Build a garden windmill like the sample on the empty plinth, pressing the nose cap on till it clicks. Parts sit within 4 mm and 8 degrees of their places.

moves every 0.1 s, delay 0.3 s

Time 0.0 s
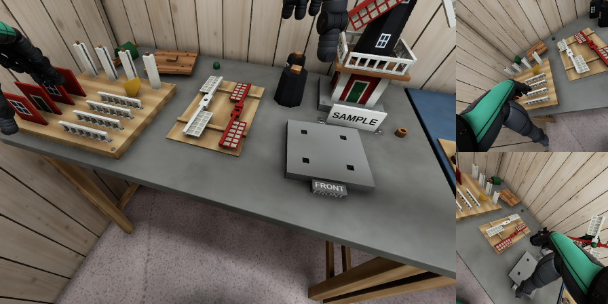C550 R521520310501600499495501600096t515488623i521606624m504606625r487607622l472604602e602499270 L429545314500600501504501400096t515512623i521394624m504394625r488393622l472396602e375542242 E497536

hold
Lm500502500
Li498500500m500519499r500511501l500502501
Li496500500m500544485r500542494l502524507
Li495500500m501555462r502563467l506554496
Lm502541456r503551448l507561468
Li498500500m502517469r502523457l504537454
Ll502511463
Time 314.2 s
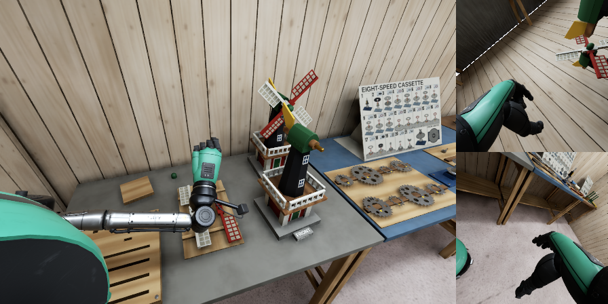C536 R611670197500600500548500588096t515488623i521606624m504606625r487607622l472604602e537580145 L486590379486526595475592471031t515486625i515423625m506456575r490460566l478461560e409575304 E529534

L501515504485512507500t500493499i500508499m500500498r500500498l501500499
L501515504486511507500t500499500i500499500m500500499r499500500l501500500
L501514504486512507500r500500501
L501514504485512506500m500500501r500500501
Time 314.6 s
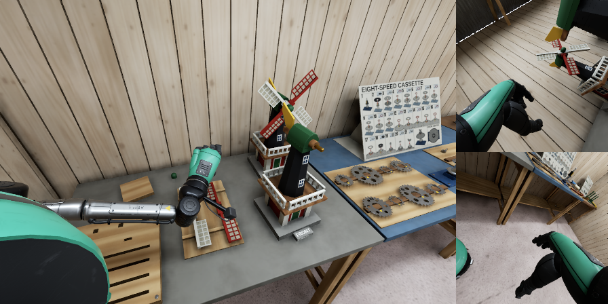C536 R611670197500600500548500588096t515488623i521606624m504606625r487607622l472604602e537580145 L487597381498546589461581457027t515483625i515426625m506456574r490460566l478461560e402566303 E529534

L501515504485512506500t500501500
L501516504485512507500
L500516505485512507500
L500515504485511507500
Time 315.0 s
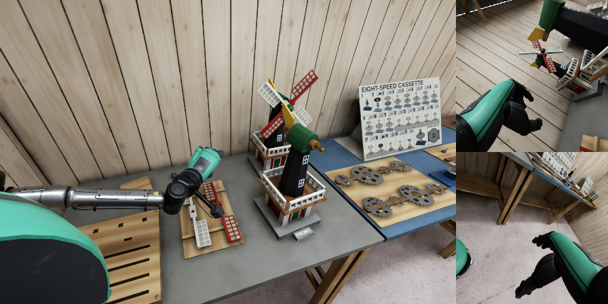C536 R611670197500600500548500588096t515488623i521606624m504606625r487607622l472604602e537580145 L488604382507564577446567449027t515482625i515424625m506456574r490460566l479461560e398559302 E529534

L500515504485511507500
L501515504485512507500
L501515503486511506500
L501514503487510505500e508492511
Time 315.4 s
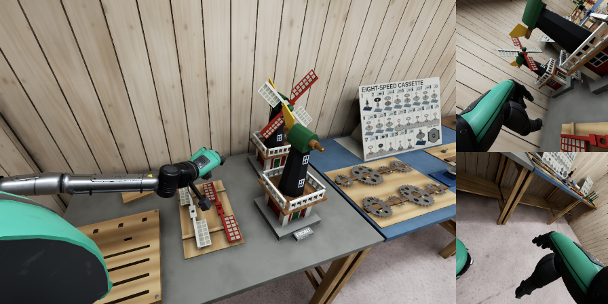C536 R611670197500600500548500588096t515488623i521606624m504606625r487607622l472604602e537580145 L488612383510580560431549447027t515482625i515424625m506456574r490460566l479461560e397554303 E529534

L501513502488510505500e510490513
L501512503488509505500
L500513502488509505500
L500513502488509506500
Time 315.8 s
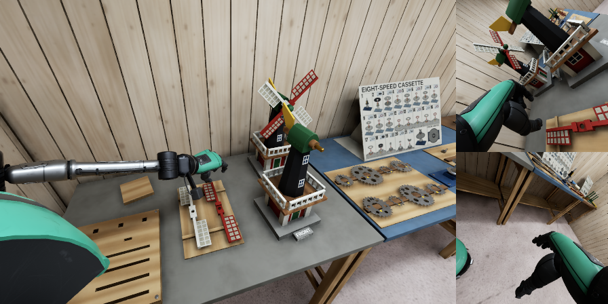C536 R611670197500600500548500588096t515488623i521606624m504606625r487607622l472604602e537581145 L489618384511590542419533451027t515482625i515424625m506456574r490460566l479461560e399552306 E529534

L501514502488510506500
L502517502487511506500
L502519503486511506500
L502528502487511506500
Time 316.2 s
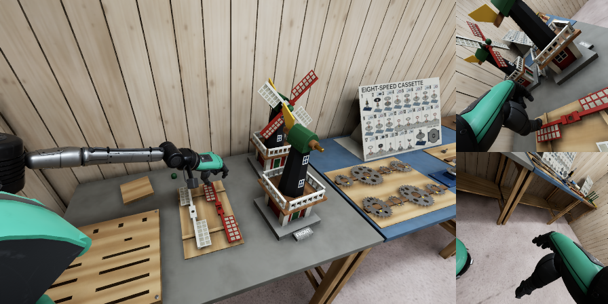C536 R611670197500600500548500588096t515488623i521606624m504606625r487607622l472604602e537581145 L488624385508596525412518457027t515482625i515424625m506456574r490460566l479461560e404549312 E529534

L502539501489509505500
L501543500493505503500
L500538500
L499531500
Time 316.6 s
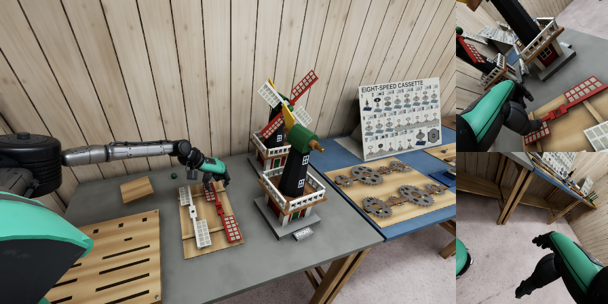C536 R611670197500600500548500588096t515488623i521606624m504606625r487607622l472604602e537581145 L489635385502600506405503469027t515482625i515424625m506456574r490460566l479461560e414554318 E529534

L499525500
L500516500
hold
hold
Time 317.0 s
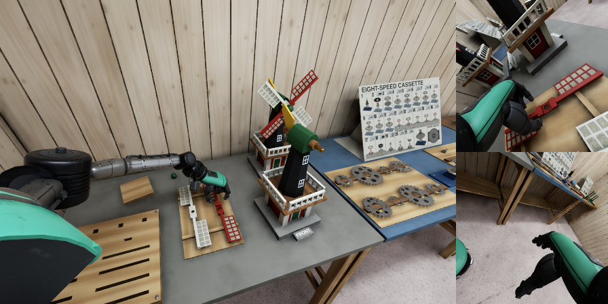C536 R611670197500600500548500588096t515488623i521606624m504606625r487607622l472604602e537581145 L489649385500600501404500472027t515482625i515424625m506456574r490460566l479461560e422563320 E529534

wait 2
L500500500
hold
L500500500
hold
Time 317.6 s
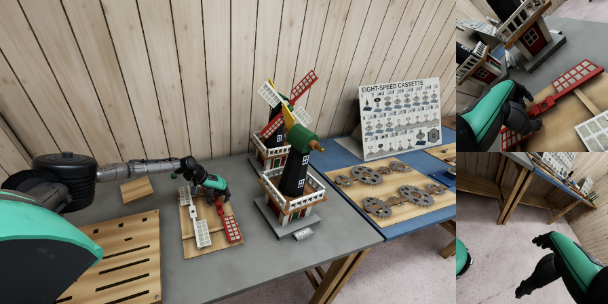C536 R611670197500600500548500588096t515488623i521606624m504606625r487607622l472604602e537581145 L489653385500600502404500472027t515482625i515424625m506456574r490460566l479461560e424565319 E529534

L499499500
hold
Lt500499500
L500502500t500498500i500501500
L500506500500501500500t500492499i500507499m500500499r500500499l500500499
L500507500t500497500i500503500m500500501r500499500l500501500
Lt500495500i500504500m500500501
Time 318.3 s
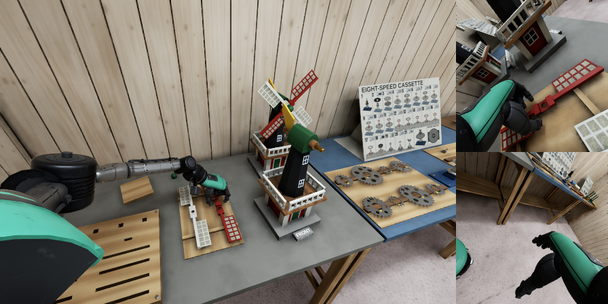C536 R611670197500600500548500588096t515488623i521606624m504606625r487607622l472604602e537581145 L488653385500600502404500472027t515482625i515424625m506456574r490460566l479461560e424565319 E529534

Lt500497500i499503500m500500501r500500501l500500501
Lt500496500i499504500
Lt500496500i500504500
Lt500496500i500504500
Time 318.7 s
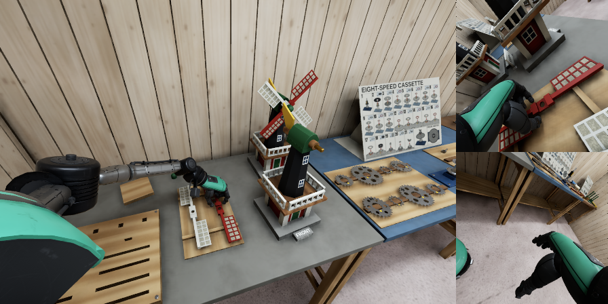C536 R611670197500600500548500588096t515488623i521606624m504606625r487607622l472604602e537581145 L488655386500600502404500472020t515477624i515428625m506456575r490459566l479461559e425567319 E529534

Lt500496500i500505500
Lt500496500i500505500
Lt500499500i500501500
Lt501492497i502509497m500500498r500500498l500500498
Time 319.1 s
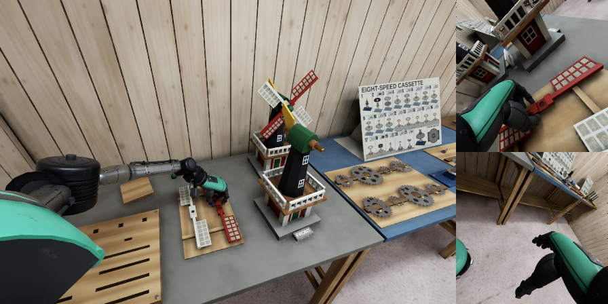C536 R611670197500600500548500588096t515488623i521606624m504606625r487607622l472604602e537581145 L488655386500600502404500472012t515472624i515433625m506456575r490460566l479461560e425567319 E529534

Lt502484495i503516495m500500497r500500497l501500497
Lt502479493i503520493m500500497r500500497
L501494500m500500497r500500497l501499497
L502485499m500500497r500500497
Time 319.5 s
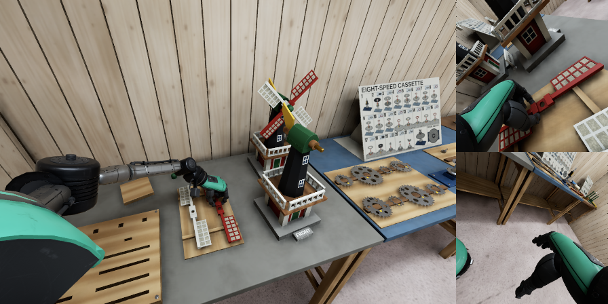C536 R611670197500600500548500588096t515488623i521606624m504606625r487607622l472604602e537581145 L488655386500600502404500472009t515470624i516436625m506456574r490460565l479461559e425567319 E529534

L505472498502501502500m500500497r500500497l500500498
L510462495505502504500m500500497r500500497l500500498e486472504
L515457491508503508500e487468504
L518455489511505511500m500500497r500499497l500499498e490470503
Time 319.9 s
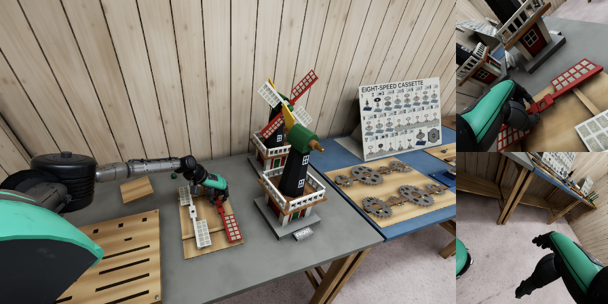C536 R611670197500600500548500588096t515488623i521606624m504606625r487607622l472604602e537581145 L489652385500600502404500472008t515469624i515436625m507456570r490460562l479460556e424565319 E529534

L521455488513506512500
L522457488514506512500m500500497l500499498
L523458487514506513500m500500497r499499498
L524459487513506513500
